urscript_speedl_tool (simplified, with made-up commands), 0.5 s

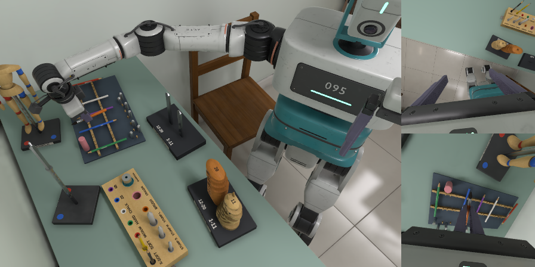R -390 791 671, 4 95 30, -57 -22 79, 9. L 330 466 283, 0 100 0, -86 0 51, 128. Base. Camera 884, 0 80 60, 100 0 0

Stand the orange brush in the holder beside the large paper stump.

right: speedl(in_tool([0.031, -0.082, -0.082, 0.40, 0.35, -0.49]), a=5)
right: rq_move(255)
left: speedl(in_tool([0.000, 0.000, 0.000, 0.00, 0.00, 0.00]), a=5)
left: rq_move(0)
set_base([0.000, 0.000, 0.000])
